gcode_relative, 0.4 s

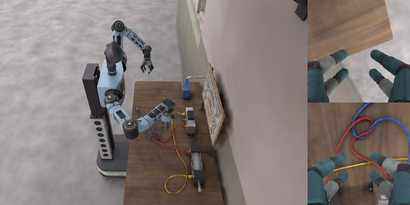R 436 -270 1029, -6 1 -100, 7 100 1, 36, tips 19 -26 131, 19 26 131, -19 26 131, -19 -26 131. L 291 380 1011, -1 0 -100, -92 39 0, 36, tips 19 26 131, 19 -26 131, -19 -26 131, -19 26 131. Base. Camera 345 -1311 2342, 1 69 -72, 100 1 1

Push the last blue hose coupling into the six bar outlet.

T1 G91 G1 X-11.9 Y-14.8 Z5.9 A0.0 B0.0 C0.0 S36.3
T2 G91 G1 X0.0 Y0.0 Z0.0 A0.0 B0.0 C0.0 S36.4
